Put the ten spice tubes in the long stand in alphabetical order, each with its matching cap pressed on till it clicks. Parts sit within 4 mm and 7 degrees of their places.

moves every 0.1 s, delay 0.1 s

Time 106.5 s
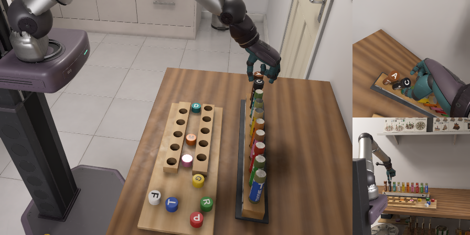C541 R566629447500600500598500481028t515517624i515576625m506543571r490541562l478539557e466532471

R512503495r500500502l500500501
R503509498l500500501
R498513499i500499500r500499501
R496516500r500499501
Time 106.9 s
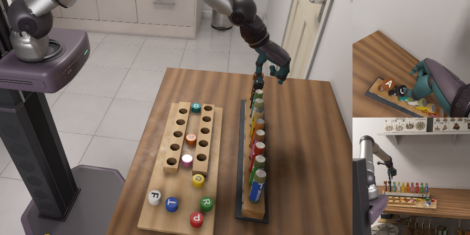C541 R572629445500600500598500481028t515517624i515577626m506543574r490541565l479539559e469536470

R496521500t500501500
R496522500
Rr500500501
hold
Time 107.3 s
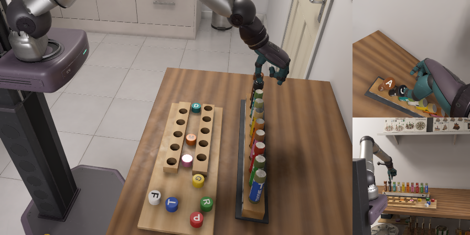C541 R572630445500600501598500481028t515517623i515576626m506543574r490540565l479539559e470537470

Rt501501502
hold
hold
R498507500
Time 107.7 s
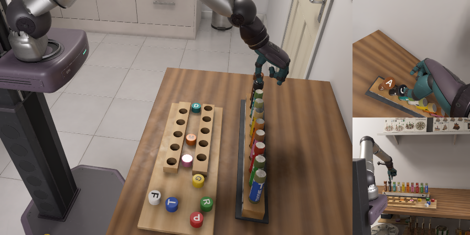C541 R571630445499600501598501481027t515518624i515576626m506543574r490540566l479539559e470537470

R498496500499501499500
R491488502499507499500
R481482504499514498500t500499501
R469481506499520498500t500499500
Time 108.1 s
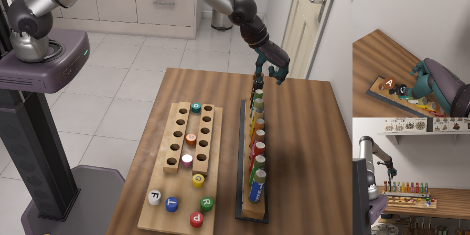C541 R571629445498600500597502477026t515518625i515576626m506543574r490540566l479539559e469537471

R461487507499523498500t500499499
R458495507499525499500
R458500506500525500500
R458505506500525500500
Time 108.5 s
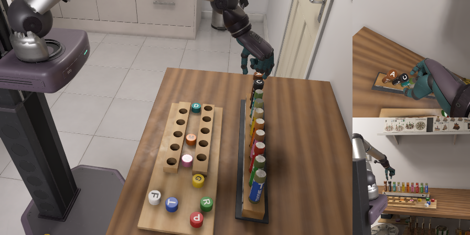C541 R558625448500600500588500453027t515517625i515576626m506543574r490540566l479539559e461532487

R459509505500525500500
R460514505500525500500
R462518504500525501500
R464521503499525501500e489534544
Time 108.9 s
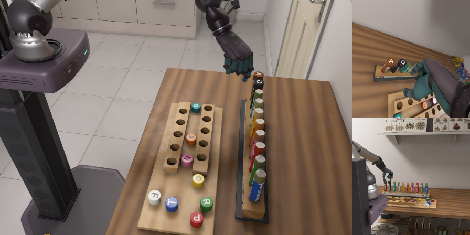C541 R545628450500600501571500429028t515517624i515576626m506543574r490540566l479539559e454536503

R466524503499525500500e490537541
R467525503499525500500e491538536
R467527503500525500500e492536530
R468528502500525500500e494537526
